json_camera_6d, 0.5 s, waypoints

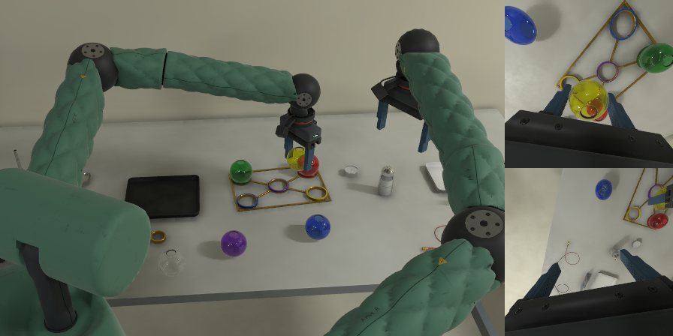R 339 -76 1342, 0 80 59, -63 -47 63, 110. L 122 -21 1576, -1 80 59, -63 -47 62, 64. Camera 1030, 0 -80 -60
{"right": {"position": [0.339, -0.076, 1.342], "rotation": [-0.780, 0.369, -0.506, -0.626, -0.465, 0.625], "gripper": 0.110}, "left": {"position": [0.122, -0.021, 1.576], "rotation": [-0.778, 0.369, -0.508, -0.628, -0.465, 0.624], "gripper": 0.064}}

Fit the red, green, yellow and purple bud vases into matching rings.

{"right": {"position": [0.339, -0.076, 1.344], "rotation": [-0.780, 0.370, -0.506, -0.626, -0.466, 0.625], "gripper": 0.110}, "left": {"position": [0.175, 0.001, 1.571], "rotation": [-0.779, 0.371, -0.506, -0.627, -0.465, 0.625], "gripper": 0.053}}
